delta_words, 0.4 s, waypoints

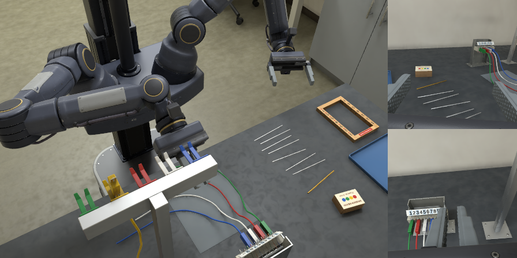R 13 646 423, 46 43 -78, -86 0 -51, 13. L 319 760 878, 4 7 -100, -100 -1 -4, 110. Base. Camera 936, 0 75 66, 100 0 0

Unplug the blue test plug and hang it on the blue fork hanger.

R right 83 down 124 near 17 tipaway 15 tipleft 9 L tipaway 0 B500500500
